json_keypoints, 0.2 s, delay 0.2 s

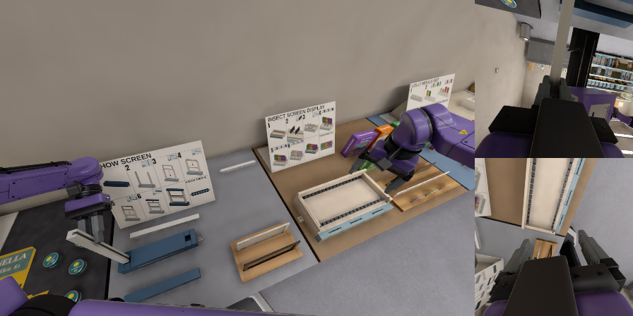R 465 -389 322, 0 0 -100, -64 -77 0, 94. L 256 419 250, -84 -37 -41, 41 -91 -1, 19. Base. Camera 128 5 774, 66 4 -75, 6 -100 0
{"right": {"points": [465.1, -389.3, 441.5, 501.5, -345.7, 321.4, 428.4, -433.2, 321.6]}, "left": {"points": [356.5, 463.7, 298.8, 264.2, 401.6, 249.8, 248.3, 437.4, 250.0]}, "base": [0.0, 0.0, 0.000]}

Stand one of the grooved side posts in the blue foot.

{"left": {"points": [356.7, 463.9, 289.4, 260.6, 410.3, 240.5, 252.3, 428.9, 240.6]}}
